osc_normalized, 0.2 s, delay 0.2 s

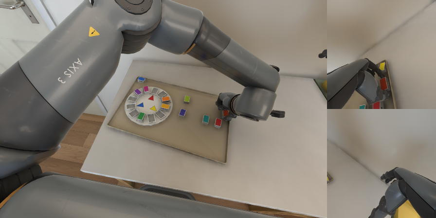R 518 -418 1025, 0 0 -100, 100 0 0, 96, tips 17 -13 122, 29 106 123, 6 107 125, -18 107 121. L 470 -184 803, 0 -1 -100, -99 -12 0, 18, tips 17 -23 124, 26 -70 125, 6 -44 75, -13 -40 67. Camera 121 12 1276, 57 10 -82, 17 -99 0

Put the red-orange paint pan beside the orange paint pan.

[0.000, 0.000, 0.000, 0.000, 0.000, 0.000, -1.00, 0.000, 0.000, 0.000, 0.000, 0.000, 0.000, 0.000, 0.000, 0.000, 0.000, 0.000, 0.000, -0.001, 0.003, 0.090, 0.000, 0.000, 0.000, 0.95, 0.005, -0.013, -0.003, 0.000, 0.008, -0.003, 0.000, 0.000, 0.000, 0.000, 0.000, 0.000]
